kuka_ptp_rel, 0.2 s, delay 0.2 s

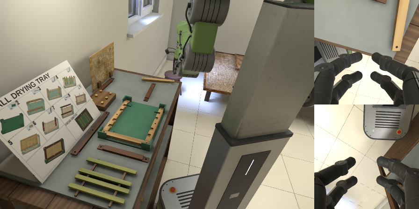R joints -4 -61 34 135 128 138 38, 193 -189 126, 0 0 -100, -7 100 0, 33, tips 18 -25 147, 18 24 147, -18 24 147, -18 -24 147. L joints -17 -7 50 69 120 148 -59, 482 79 137, 1 0 -100, 96 -27 1, 14, tips 18 15 146, 18 -15 146, -18 -14 147, -18 15 147. Torso joints 801. Base. Camera -571 573 665, 78 -29 -56, -28 -95 10

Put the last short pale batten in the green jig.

R: PTP_REL {A1 0.03, A2 0.03, A3 0.07, A4 -0.08, A5 -0.04, A6 0.06, A7 -0.07}
R: GRIP(32.9)
L: PTP_REL {A1 2.78, A2 6.40, A3 -5.32, A4 -3.18, A5 3.65, A6 -4.58, A7 0.86}
L: GRIP(32.3)
